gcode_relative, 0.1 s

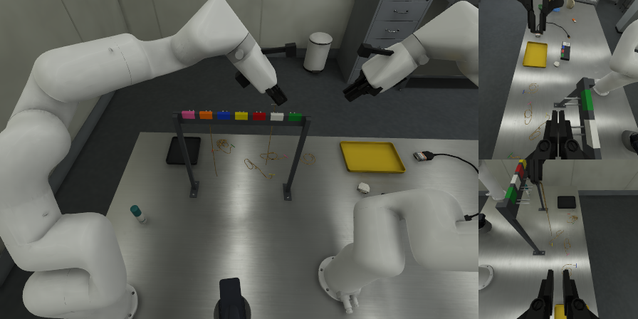R 471 -408 376, 10 64 -76, 99 -15 0, 13. L 456 -178 391, -21 -62 -75, -98 15 15, 1. Camera -85 -9 802, 62 -7 -78, -11 -99 0

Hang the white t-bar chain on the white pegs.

T2 G91 G1 X-8.4 Y1.5 Z-1.5 A0.0 B0.0 C0.0 S0.4
